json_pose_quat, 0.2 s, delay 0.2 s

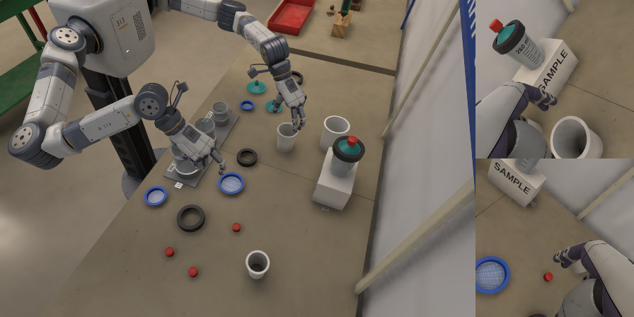R 580 -350 1093, 0 0 -100, 100 0 0, 96, tips 15 -10 124, 24 104 125, 6 104 126, -10 40 66, -21 39 60. L 729 -43 1044, -1 0 -100, -87 49 0, 94, tips 15 8 124, 24 -101 126, 6 -102 125, -10 -40 66, -21 -39 60. Base. Camera 867 -769 1731, -25 57 -78, 92 39 -1
{"right": {"position": [0.580, -0.350, 1.093], "rotation": [0.001, -0.706, -0.708, 0.001], "gripper": 0.096, "thumb": [0.015, -0.010, 0.124], "index": [0.024, 0.104, 0.125], "middle": [0.006, 0.104, 0.126], "ring": [-0.010, 0.040, 0.066], "little": [-0.021, 0.039, 0.060]}, "left": {"position": [0.729, -0.043, 1.044], "rotation": [0.003, 0.504, -0.864, -0.001], "gripper": 0.094, "thumb": [0.015, 0.008, 0.124], "index": [0.024, -0.101, 0.126], "middle": [0.006, -0.102, 0.125], "ring": [-0.010, -0.040, 0.066], "little": [-0.021, -0.039, 0.060]}, "base": [0.000, 0.000, 0.000]}

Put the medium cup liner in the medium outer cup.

{"right": {"ring": [-0.010, 0.040, 0.065]}, "left": {"position": [0.740, -0.039, 1.040], "rotation": [-0.002, 0.500, -0.866, -0.001], "little": [-0.021, -0.039, 0.059]}}
